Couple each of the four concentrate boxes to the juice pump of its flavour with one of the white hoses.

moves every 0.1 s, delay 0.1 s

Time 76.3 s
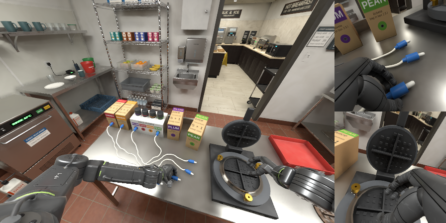C537 R589619308468592522556500583032t513517604i519562606m505562605r492534555l483533550e629563216 L509666319536592487465501406020t513477604i520445605m506444605r492466555l482467550e414600298

Lt501496499i500501499m500500499r500500499l500500499
Lt501489496i499504498m499501498r500500498l500500498
Lt502484494i499507497m499504498r500500497
Lt502486495i499508497l501500498
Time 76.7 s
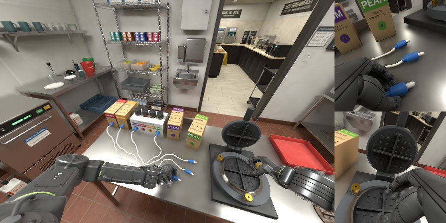C537 R589619308468592522556500583032t513517604i519562606m505562605r492534555l483533550e629563216 L509666319536592487465500407014t513473604i520446605m505446604r492466554l482467549e414600298

L498495500499499499500t502487496i498511497m500506499r500500498l501499498
L498484500497496499500i498512497r500500498e497492505
L496474503495491497500t502490497i498510497m500505499r500500498l500500498e494488506
L492468507492486496500t502492497i499508497m500502499r500500498l500500498
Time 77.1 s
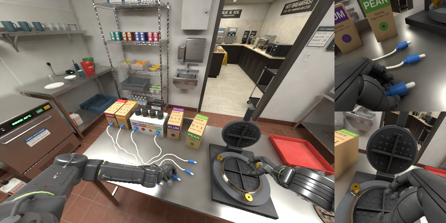C537 R589619308468592522556500583032t513517604i519562606m505562605r492534555l483533550e629563216 L509663319538592486467499406013t512473604i520446605m505448604r492466552l483466547e413599298

L487471512490483495500t502491497r500500498
L482479517488481495500i499507498r500500498l500500498
L478488521488480495500r500499498
L475495523488480495500
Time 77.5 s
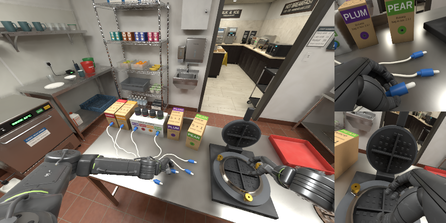C537 R589619308468592522556500583032t513517604i519562606m505562605r492534555l483533550e629563216 L505654324546587483486488402014t512474604i520446605m505448604r492467549l482466544e409594299

L474498525488480494500
L474499525488480494500
L474500525489480495500r500499499l500499499
L474500525489480495500
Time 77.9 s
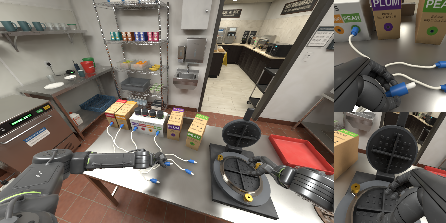C537 R589619308468592522556500583032t513517604i519562606m505562605r492534555l483533550e629563216 L497653332555582483508474404014t512473604i520446605m505448604r492466548l482467544e405591297

L474500525489480495500e493490499
L475500524488480495500
L475499525488480495500
L474500525488480495500
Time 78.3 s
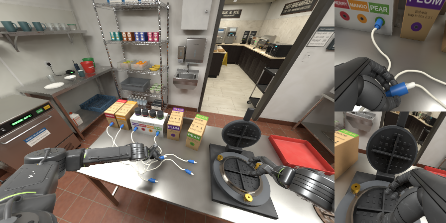C537 R589619308468592522556500583032t513517604i519562606m505562605r492534555l483533550e629563216 L489654341564576486528460413014t512473604i520446605m505448604r492465547l482466543e402589296

L474499525489480494500
L474499524489480494500
L475499524489480495500
L475500524488480495500
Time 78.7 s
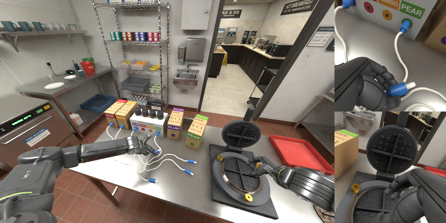C537 R589619308468592522556500583032t513517604i519562606m505562605r492534555l483533550e629563216 L480654350571570492544446428014t512473604i520446605m505448604r492465547l482466543e400587296

L475500524488480495500t502490497i498509497r499499499l500499500
L475500524488479495500
L475499524489479495500t502488496m500503499
L475499524489480495500t502486496i499510497
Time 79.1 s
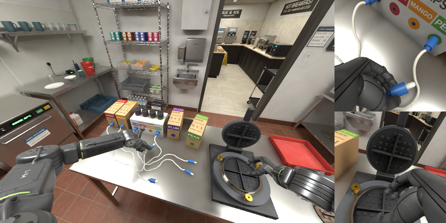C537 R589619308468592522556500583032t513517604i519562606m505562605r492534555l483533550e629563216 L472654359576565500555434449014t512473604i519446605m505448604r491464547l482465543e400586296

L476499524489480495500t503485495m500504499e505497507
L476500524488480495500i499511496
L479500527488480495500i498512496
L483501530489481495500
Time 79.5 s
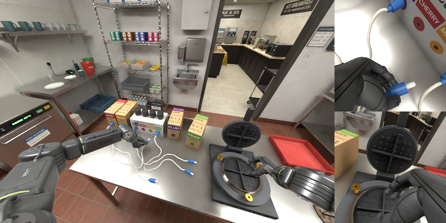C537 R589619308468592522556500583032t513517604i519562606m505562605r492534555l483533550e629563216 L464653368579560510560425473013t513473603i520447605m505448604r491464547l481465543e402585298

L491502531491483495500
L498503529493487496500
L502503522495491498500
hold
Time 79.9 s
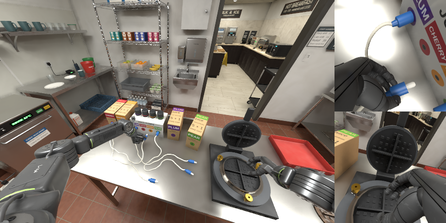C537 R589619308468592522556500583032t513517604i519562606m505562605r492534555l483533550e629563216 L461654378580557518559420492013t513473604i520447605m505448604r491464547l481465543e408587302

hold
Lt502491497i498509497m500502499
hold
hold
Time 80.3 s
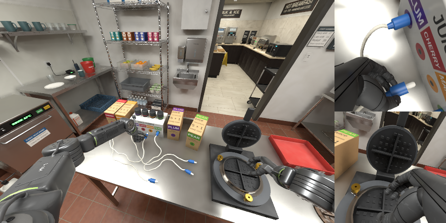C537 R589619308468592522556500583032t513517604i519562606m505562605r492534555l483533550e629563216 L462655381579558519559420495013t513473604i520447605m505448604r491464547l481465543e412587304

L503500504499501500500m500502500
L507500509497502500500
L510500511496503500500
L510500511
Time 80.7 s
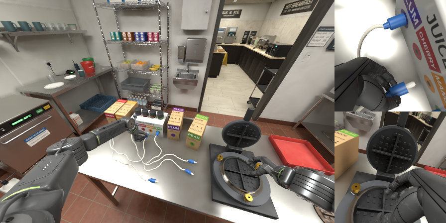C537 R589619308468592522556500583032t513517604i519562606m505562605r492534555l483533550e629563216 L463655383580558517559420496013t513473604i519447605m505448605r491464547l481465543e414588306

L508500509498502501500
L505499508
L503499506
L501499506
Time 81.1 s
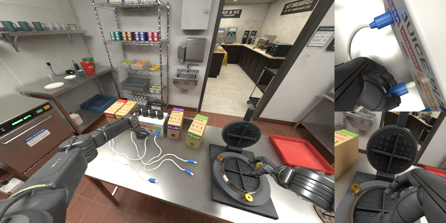C537 R589619308468592522556500583032t513517604i519562606m505562605r492534555l483533550e629563215 L466655386580559514560420497013t513473604i519447605m505448605r491464547l481465543e421588309

L502499506
L501499506
hold
L500499501
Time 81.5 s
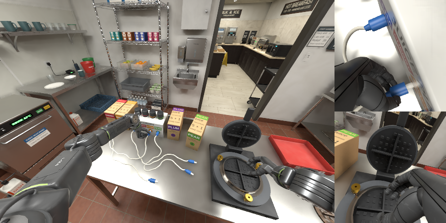C537 R589619308468592522556500583032t513517604i519562606m505562605r492534555l483533550e629563215 L466655388580559514560420497013t512474604i519447605m505448605r491464547l481465543e425588311

hold
hold
L500499503t502487496i499510497m500504498
L502499507t503477491i498515494m500509496r500500501
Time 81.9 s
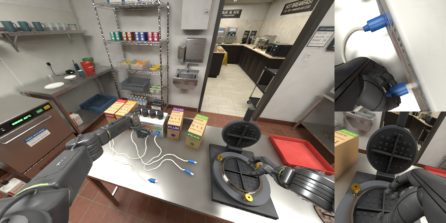C537 R589619308468592522556500583032t513517604i519562606m505562605r492534555l483533550e629563215 L466655389580559514560420496013t512474604i519447605m505448605r491464547l481465543e425588311

L503499511t505471486i498518492m499512494
L503499512i498519492
L503499513t505470486
L504499514t508467483i496520492m500513494r500500499
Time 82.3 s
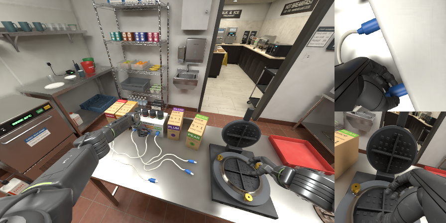C537 R589619308468592522556500583032t513517604i519562606m505562605r492534555l483533550e629563216 L467655392580559513560420497011t510473603i521448605m504449604r491464548l481465543e431587314

Lt508463478m500517491
Lt510459474i496521490m501519489
L502500505501499499500i501522490
L500500496t514460475
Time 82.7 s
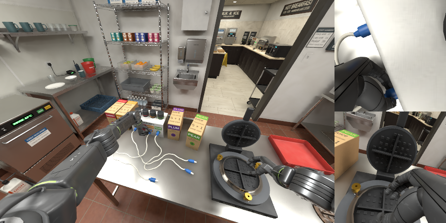C537 R589619309468592522556500583032t513517604i519562606m505562605r492534555l483533550e629563217 L468655395580559513560420497012t504472603i518449605m505447605r491464547l481465543e439586317

L500500491
L499500489t514461476i495519491m500521489
L500500490t512462477i494518491m500520489
Lt511463478
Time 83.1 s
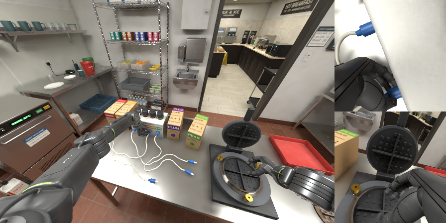C538 R589619308468592522556500583032t513517604i519562606m505562605r492534555l483533550e629563215 L467655392580558515559420497012t506473603i520449605m506447605r491464547l481465543e432587313

Lt511463479m498519490
Lt509464479i494518492
Lt508465480i493517492m497518490
Lt507466482i494517493m496518491
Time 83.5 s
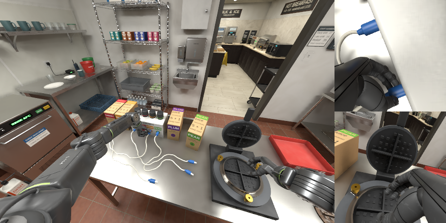C538 R589619308468592522556500583032t513517604i519562606m505562605r492534555l483533550e629563215 L467655391580559514559420497012t507472603i521449605m508447605r491464547l481465543e429587312

L501499497t506482494i499509497m498510496
L502500501t503501501i502501500m501501500
L502500503i502499500m504500500
L501499502t503501500i502499500m501499500
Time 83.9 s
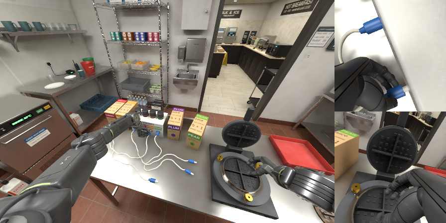C537 R589619308468592522556500583032t513517604i519562606m505562605r492534555l483533550e629563216 L467655391580558514559420497015t506474604i522448605m506446606r491464547l481465543e429588313

L499498501t502501499i501498499m501498499
L498498499t502502499i500498499m501498499
L497497499t503509500i499491500m501492499r500500502l501502502
L496497498t503508501i498491501m499492500r500501503l500501502
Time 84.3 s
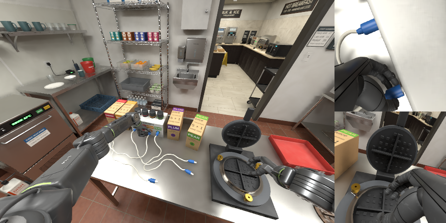C537 R589619308468592522556500583032t513517604i519562606m505562605r492534555l483533550e629563215 L467655392580558514559420497019t508476603i523446604m508443605r491464547l481465543e431587313

L493494496t503506501i498494501m498495500r500502506l500502505
L488490492t502502501m498500501l500500503
L483481489i499500500r500500503l500500502e470491493
L480470485501501500500t501500500i499500500m499501500r500500502l501500501e460485490
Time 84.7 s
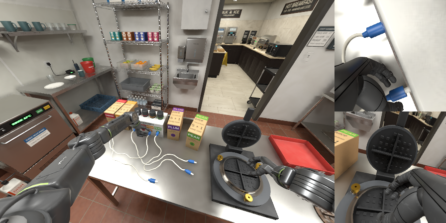C537 R589619308468592522556500583032t513517604i519562606m505562605r492534555l483533550e629563215 L464653390580559514560420497033t511484604i521438605m506437605r491466553l481466547e427587312

L482466479503505501500r500500502l500500501
L488471471506510503500l500500501
L494481466509515504500r500500502l500500501
L500491465511518505500r500500501
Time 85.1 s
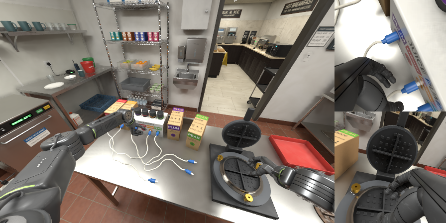C537 R589619308468592522556500583032t513517604i519562606m505562605r492534555l483533550e629563215 L459643383579560512561422490033t512483604i520438605m505438605r491466555l481466548e412582307

L503498467512520505500
L504502468512520505500l501500501
L504503468512520506500
L504504468512520506500
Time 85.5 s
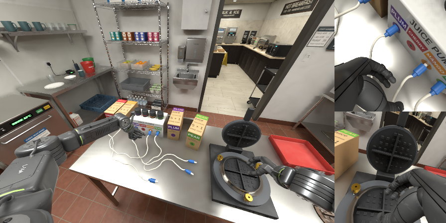C537 R589619308468592522556500583032t513517604i519562606m505562605r492534555l483533550e629563216 L460642372577564503561429465033t512484604i520438605m505438605r491466555l482467549e402580300

L504504468512520506500l500501501
L504503468512520505500
L504503468512519505500
L505503468512519505500
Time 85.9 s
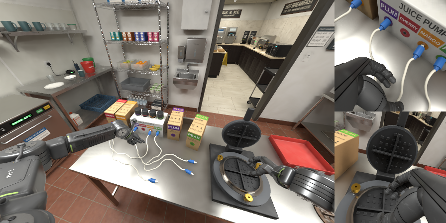C537 R589619308468592522556500583032t513517604i519562606m505562605r492534555l483533550e629563216 L461644361572570496555440442033t512484604i520438605m505438605r492466555l482467550e395579295

L505504468512519506500
L505503469512520506500
L505504468512520506500
L505504468512520505500
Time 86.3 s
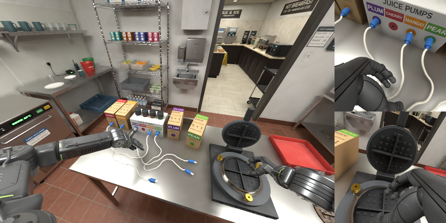C537 R589619308468592522556500583032t513517604i519562606m505562605r492534555l483533550e629563216 L462645351565576491543453423033t512484604i520438605m505438605r491466555l482467550e391577289

L504504468512519505500
L504503468512519505500
L505503468512519506500
L505504467512519506500
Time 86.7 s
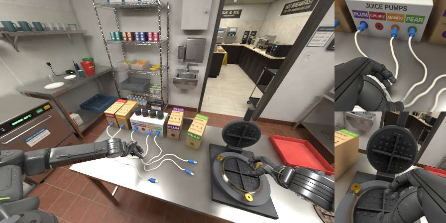C537 R589619308468592522556500583032t513517604i519562606m505562605r492534555l483533550e629563216 L464647340557581488526468409033t512484604i520438605m505438605r492466555l482467550e387576285

L505504468512519506500
L505503468512520505500
L505503468512520505500
L505504467512520506500
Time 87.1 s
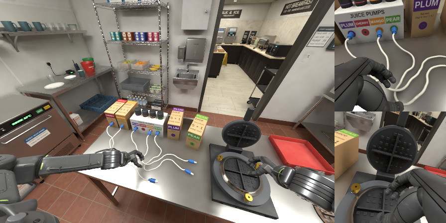C537 R589619308468592522556500583032t513517604i519562606m505562605r492534555l483533550e629563216 L465649330548587488506483402033t512484604i520438605m505438605r492466555l482467550e385575281

L504504467512519506500
L504504468512518505500
L504503474509515504500
hold
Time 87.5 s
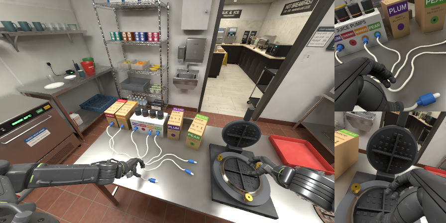C537 R589619308468592522556500583032t513517604i519562606m505562605r492534555l483533550e629563216 L466650319540591491485497401033t512484604i520438605m505438605r492466555l482467550e383574278

L501500493502504501500
hold
hold
hold
L498499509497494498500
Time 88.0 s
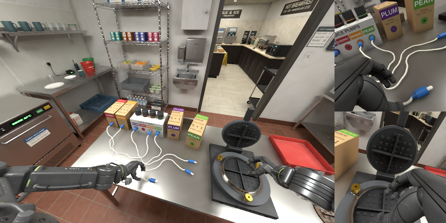C537 R589619308468592522556500583032t513517604i519562606m505562605r492534555l483533550e629563216 L467650317538592492479500402033t512484604i520438605m505438605r491466555l482467550e382574277

L496498518493489496500
L495497526490484494500e505499510
L495497530489482493500
L495497531489481493500
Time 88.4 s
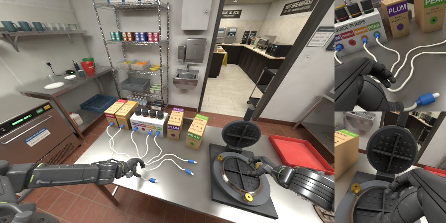C537 R589619308468592522556500583032t513517604i519562606m505562605r492534555l483533550e629563216 L466650322543590490489494401033t512484604i520438605m505438605r492466555l482467550e383574278

L495497531489481493500
L495496530489481493500
L495496530489481492500
L495496530489481492500
